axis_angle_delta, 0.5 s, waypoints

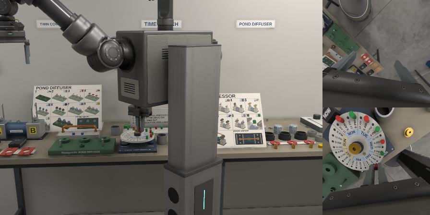R 317 -64 119, 0 -1 -100, -88 -47 0, 11. L 416 479 480, 0 0 -100, 0 100 0, 110. Base. Camera -899 822 587, 74 -63 -23, -64 -77 0

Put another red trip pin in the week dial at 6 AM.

right position: -0.4 0.2 -2.1; rotation: 0.67 -0.24 0.70 0.4; gripper: 0.0
left position: 0.1 -0.2 0.1; rotation: 0.99 -0.06 0.08 0.1
base: 0.0 0.0 0.0
